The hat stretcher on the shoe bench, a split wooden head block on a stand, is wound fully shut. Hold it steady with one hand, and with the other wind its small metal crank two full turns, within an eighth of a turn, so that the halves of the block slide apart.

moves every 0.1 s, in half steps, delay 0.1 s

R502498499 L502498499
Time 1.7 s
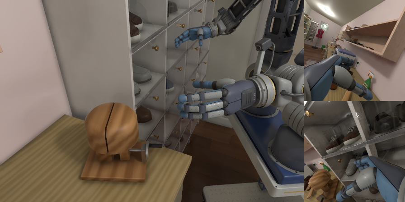C534 R539581471456528415412505547080t513490603i518589604m503590605r489590602e612514449 L523559344409518536539518590081t513510603i518411604m503411605r489410602e637516383

Rm500499500
Ri498500500m500484499r500491501
Ri496500500m500463488r500464495
Ri496500500m501453468r502446473
Ri497500500m502465463r502457456
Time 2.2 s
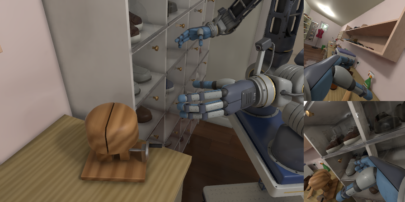C534 R539581471456528415412505547068t513490603i514589604m504552593r489553596e612514449 L523559344409518536540518590081t513510603i518411604m503411605r489410602e637516383

Rr502480461
Rr501497479
Rm500498494
Rm500500496r500500497
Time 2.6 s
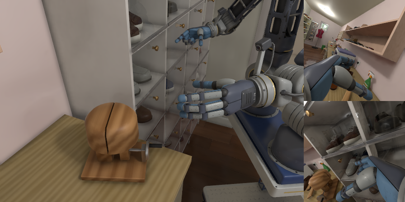C534 R539581471456528415412505547060t513489603i513589604m505536566r492533557e612514449 L523559344409518536540518590081t513510603i518411604m503411605r489410602e637516383

R502502501m500500497 L502502501
R502512501e500512500 L502510501e500512500
R502522499e501526498 L502522499e502526499
R502532499e501536498 L502534499e502538499
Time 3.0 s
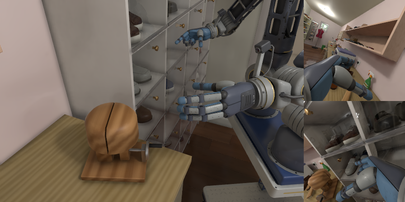C534 R539585471456528415412505547060t513489603i513589604m505536563r492533556e612516449 L523562344409518536539518590081t513510603i518411604m503411605r489410602e637518383

R502542499e499540502 L502542499e498540501
R502550499e494542508 L502550501e493540498
R502548499e494540508 L502548501e493538498
R502540501e499540502 L502540499e498538501
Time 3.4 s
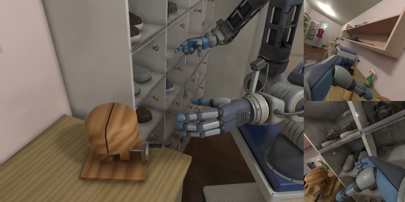C534 R539595471456528415412505547060t513489603i513589604m505536563r492533556e611525450 L523572344409518536540518590081t513510603i518411604m503411605r489410602e636527382

R502536501e502540499 L502536499e501540502
R502538499e502540499 L502536499e502540499
R502540499e500540500 L502538499e500540500
R502536501e501540498 L502538499e502540501
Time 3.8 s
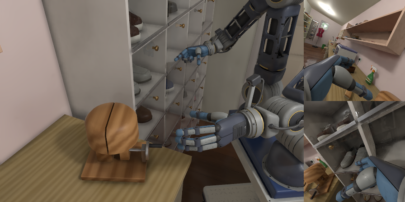C534 R539604471456528415412505547060t513489603i513589604m505536563r492533556e611534450 L523581344409518536540518590081t513510603i518411604m503411605r489410602e636536382

R502536499e501540498 L502538499e502542499
R502538499e499540498 L504538499e502540499
R502538499e500540500 L502538501e501540502
R502540499e501540502 L502540501e498540501
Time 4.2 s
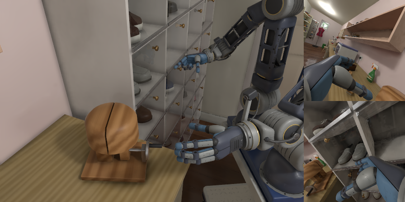C534 R539612471456528415412505547060t513489603i513589604m505536563r492533556e611541450 L523589344409518536539518590081t513510603i518411604m503411605r489410602e636543382

R502538499e500540500 L502538499e500540500
R502538501e500540500 L502538499e500540500
R502536501e501540498 L502536499e502540499
R502536499e501540498 L502536499e502540501
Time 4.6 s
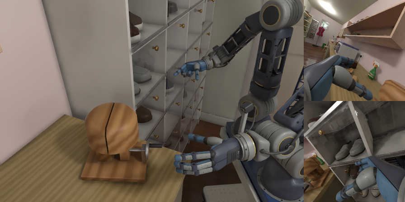C534 R539621471456528415412505547060t513489603i513589604m505536563r492533556e611552450 L523599344409518536539518590081t513510603i518411604m503411605r489410602e636554382

R502530499e504540493 L502530501e507542502
R502520499e505534490 L502520501e509536503
R502508499e505518494 L502508499e504518501
hold
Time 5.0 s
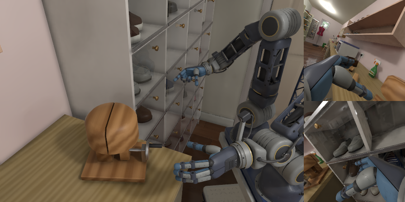C534 R539626471456528415412505547060t513489603i513589604m505536563r492533556e612559448 L523603344409518536539518590081t513510603i518411604m503411605r489410602e637561383

hold
hold
hold
R498496494503498503500t500503501i500497501 L497496505
R497492489506496507500t500508502i500493502m500500499r500500499 L492492509499500498500
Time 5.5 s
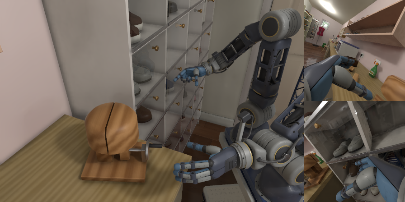C534 R539626471456528415412505547060t513489603i513589604m505536563r492533556e612559448 L523603344409518536539518590081t513510603i518411604m503411605r489410602e637561383

R492490481511494509500t500504501i500497501r500501500 L486490510497498497500
R487486479517490514500t500506500i500494500 L481488514496498495500
R482484474520488519500t500504500 L478486517498498492500
R479484471523486522500t500504500i500496500 L477482520497496490500
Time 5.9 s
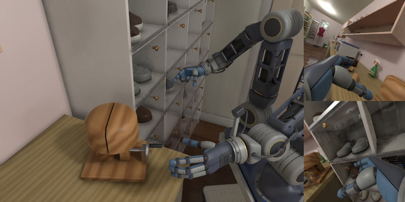C534 R537624466458533415409492541049t513497605i513581606m505536562r491534555e613559447 L519601347409522535539518590081t513510603i518411604m503411605r489410602e637561384

R478484467525484522500t500505500i500495500 L473482521495496491500
R476482463525484522500i500494500 L471482521495498491500
R476482461526486524500t500504500 L469482522495498491500
R475484457524486524500t500504500i500495500 L468480524496496493500
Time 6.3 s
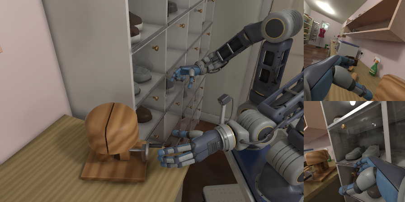C534 R531621459462542418408470527041t513502605i513575605m505536562r491534556e613559446 L512598351410530532539519590081t513510603i518411604m503411605r489410602e634560386

R476486455523486522500t500504500i500494500 L466478525496496493500
R475488453525486522500t500509500 L464480526495498491500
R476490449525484522500t500509500i500495500 L464480527495498491500
R479492450523486520500t500503500i500495500 L466480527496496493500
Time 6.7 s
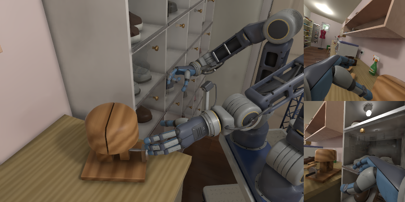C534 R526619450463550422412453512033t513507605i513569605m505536562r491534556e613559445 L505594356411536529538519591081t513510603i518411604m503411605r489410602e630560389

R489496470512492513500t500514498i501482497m500500498r500500498 L480488516
Rt500502500i500496500m500500501r500499500 L493496506499500498500e498498492
R502498499t501518497i501485497m500500499r500500499 L501498502e504498478
R502498499500500500500t500496500i499508501m500500501r500500501 Le504498480
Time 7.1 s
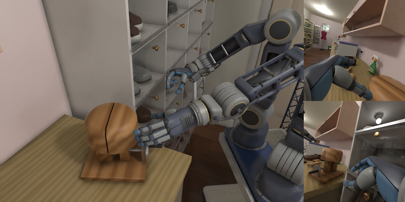C534 R523618443463555425417444501017t513517604i513558604m505536562r492534555e613559444 L500592360412540527537519591081t513510603i518411604m503411605r489410602e627560391

hold
Rt499491501 Le505498482
L504498499
Le504498480
